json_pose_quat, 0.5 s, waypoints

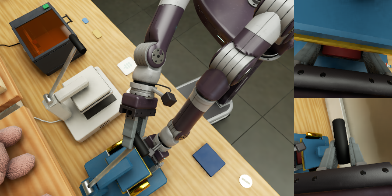R 626 326 1246, 56 68 -46, 58 8 81, 28. L 639 338 950, 76 11 -65, 14 -99 0, 94. Camera 608 450 1749, -12 -40 -91, -91 41 -6
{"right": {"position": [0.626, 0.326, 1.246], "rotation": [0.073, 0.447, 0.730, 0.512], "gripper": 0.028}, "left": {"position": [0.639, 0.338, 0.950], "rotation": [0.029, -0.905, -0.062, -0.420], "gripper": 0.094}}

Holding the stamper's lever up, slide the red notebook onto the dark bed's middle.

{"right": {"position": [0.625, 0.326, 1.246], "gripper": 0.064}, "left": {"position": [0.619, 0.336, 0.965]}}
